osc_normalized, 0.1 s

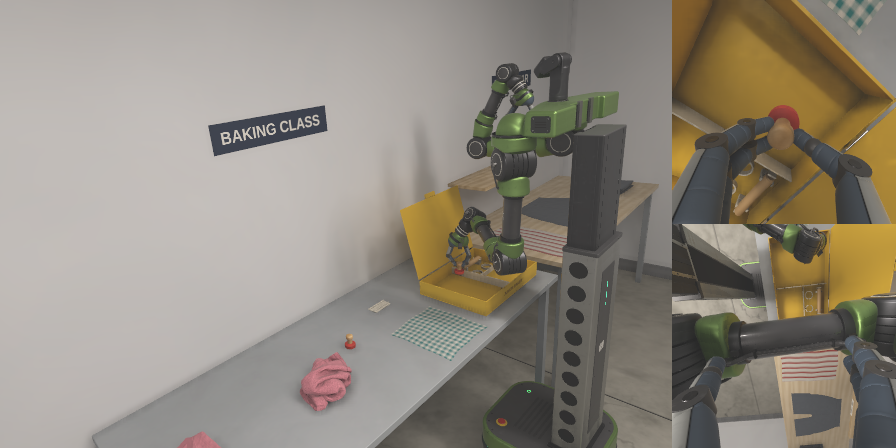R 265 -215 734, 0 0 -100, 100 0 0, 126, tips 0 -75 146, 12 74 147, -12 74 147. L 420 44 147, 0 1 -100, 84 54 0, 17, tips 0 16 145, 12 -19 146, -12 -17 146. Base. Camera -645 1680 1040, 72 -62 -32, -68 -73 -10

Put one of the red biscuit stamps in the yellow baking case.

[0.000, 0.000, 0.000, 0.000, 0.000, 0.000, -1.00, 0.000, 0.000, 0.000, 0.000, 0.000, 0.000, 0.000, 0.000, 0.000, 0.010, -0.135, -0.005, 0.004, 0.000, -0.070, 0.96, 0.000, 0.000, 0.000, 0.000, 0.000, 0.000, 0.000, 0.000, 0.000, 0.000, 0.000, 0.000]
